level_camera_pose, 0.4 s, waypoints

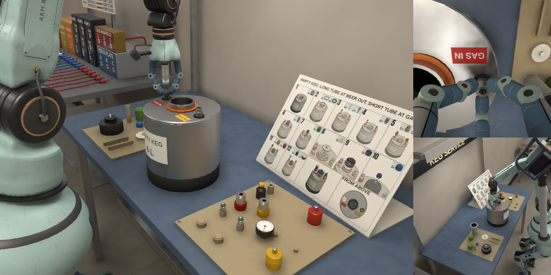R -116 327 996, 0 100 0, -11 0 99, 13, tips 0 -14 146, 13 7 147, -12 7 147. Base. Camera 556, 0 43 90, 100 -1 0
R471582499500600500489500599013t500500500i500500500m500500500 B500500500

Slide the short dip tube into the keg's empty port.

R471582499500600500489500599011t500501500i499500500m501500500
